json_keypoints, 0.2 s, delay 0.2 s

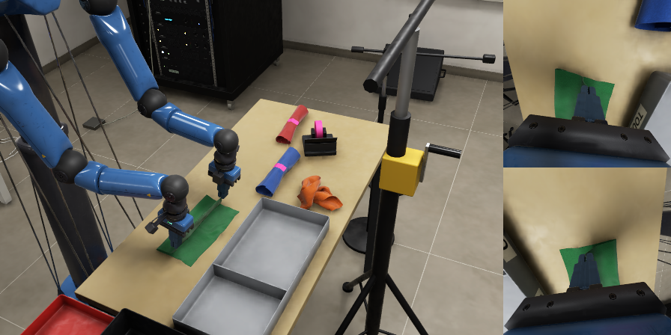R 502 -122 69, -16 0 -99, -99 6 16, 2. L 515 133 68, -16 1 -99, 98 -6 -16, 2. Base. Camera 1269 -955 1165, -40 69 -60, 88 47 -6
{"right": {"points": [520.5, -122.4, 187.4, 512.5, -122.8, 67.2, 490.9, -121.5, 70.6]}, "left": {"points": [534.2, 131.7, 186.6, 525.5, 132.5, 66.4, 504.0, 133.8, 70.0]}, "base": [0.0, 0.0, 0.000]}

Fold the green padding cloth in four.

{"right": {"points": [547.4, -124.4, 158.8, 532.2, -123.8, 39.4, 512.7, -122.6, 43.6]}, "left": {"points": [562.3, 129.8, 158.9, 547.1, 131.3, 39.4, 527.6, 132.5, 43.6]}}
